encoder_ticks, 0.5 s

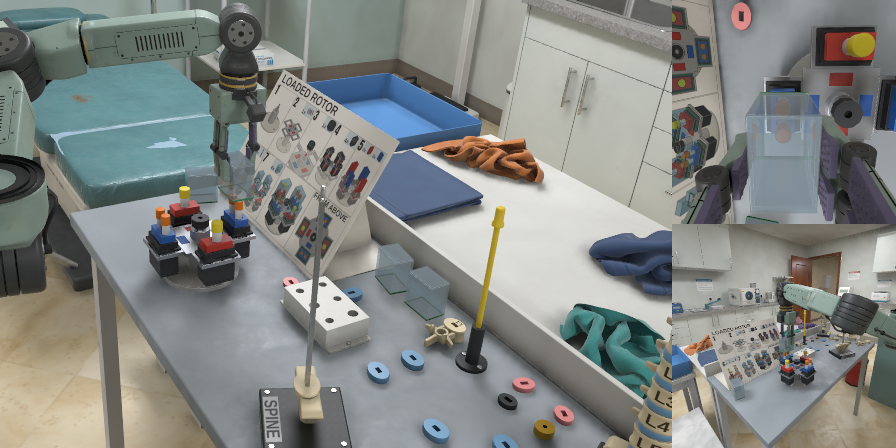R joints -83 110 79 97 69 98 70, 650 256 202, 0 0 -100, -100 -5 0, 40. Torso joints 617. Base. Camera 165 -917 788, 45 75 -48, 88 -47 8
1103,3299,2945,3148,2828,3163,2843,40,617,0,0,2048

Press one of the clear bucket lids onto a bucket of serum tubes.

1145,3293,3014,3171,2880,3151,2801,29,617,0,0,2048
